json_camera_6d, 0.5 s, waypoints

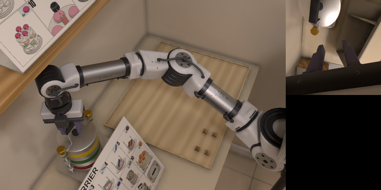R -219 106 925, 5 63 78, 100 -6 -2, 40. Base. Camera 1954, -5 -63 -78
{"arm": {"position": [-0.219, 0.106, 0.925], "rotation": [-0.037, -0.776, 0.629, 0.998, -0.062, -0.017], "gripper": 0.040}, "base": [0.000, 0.000, 0.000]}

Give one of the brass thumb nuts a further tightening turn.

{"done": true}
